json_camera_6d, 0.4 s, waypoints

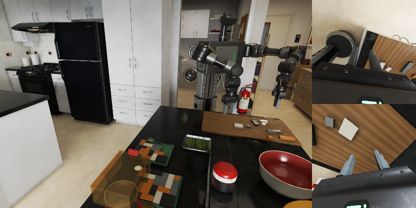R 499 53 1194, 0 93 36, -90 16 -41, 56. L 902 13 1296, 0 93 36, -23 35 -91, 30. Base. Camera 1496, 0 -93 -36
{"right": {"position": [0.499, 0.053, 1.194], "rotation": [0.438, 0.324, -0.839, -0.899, 0.160, -0.407], "gripper": 0.056}, "left": {"position": [0.902, 0.013, 1.296], "rotation": [0.973, 0.084, -0.214, -0.230, 0.354, -0.907], "gripper": 0.030}, "base": [0.000, 0.000, 0.000]}

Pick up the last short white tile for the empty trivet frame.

{"right": {"position": [0.500, 0.052, 1.194], "rotation": [0.438, 0.324, -0.839, -0.899, 0.161, -0.407], "gripper": 0.056}, "left": {"position": [0.774, 0.080, 1.226], "rotation": [0.977, 0.081, -0.198, -0.214, 0.353, -0.911], "gripper": 0.038}, "base": [0.000, 0.000, 0.000]}
